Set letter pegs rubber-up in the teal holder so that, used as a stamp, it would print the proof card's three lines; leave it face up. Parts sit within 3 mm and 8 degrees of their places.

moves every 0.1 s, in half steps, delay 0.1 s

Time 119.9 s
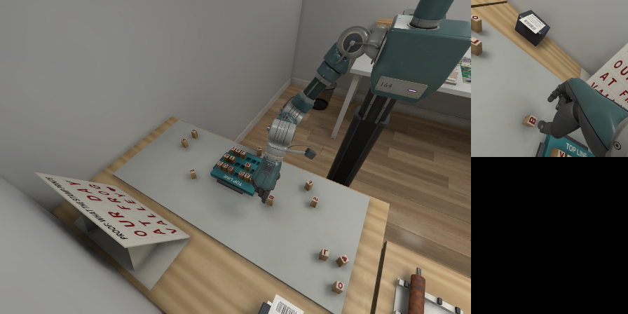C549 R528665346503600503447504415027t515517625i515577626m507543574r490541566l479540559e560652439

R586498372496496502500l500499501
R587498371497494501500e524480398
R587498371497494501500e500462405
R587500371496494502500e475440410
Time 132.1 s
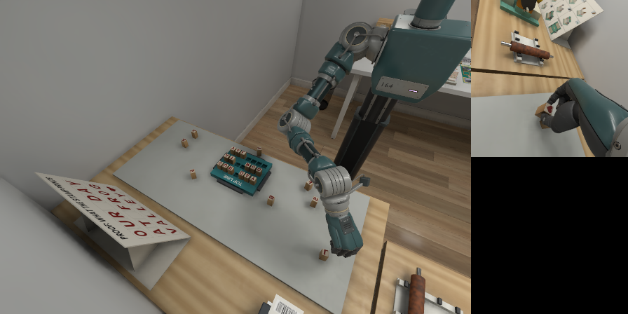C549 R572668308500600500535500406006t516532624i516562625m507544571r490540563l479539557e555638407

R438456627502474501500m500500497l500500498
R437474629503474499500m500500497r500500497l501501498
R437488629503472499500
R436496630501472498500m500500497r500501497l500501498
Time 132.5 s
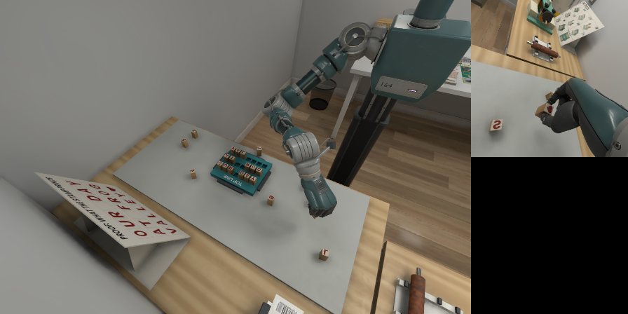C549 R559660333500600499551500414006t515532624i515562625m507544567r490540559l479540554e542635428

R436500630501472498500
R435502629503474499500m500500497l500500498
R435502629503474499500
R435506629503474499500m500501498r499501499l500501499e490450606
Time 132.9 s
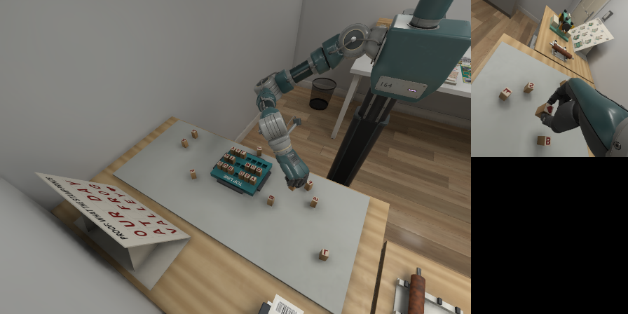C549 R546660360500600499567500425006t515532624i515562625m507544564r490541557l479541552e535628452

R436518628500472500500
R439532623500474500500
R447542604502478501500r500501499
R459544581503482499500
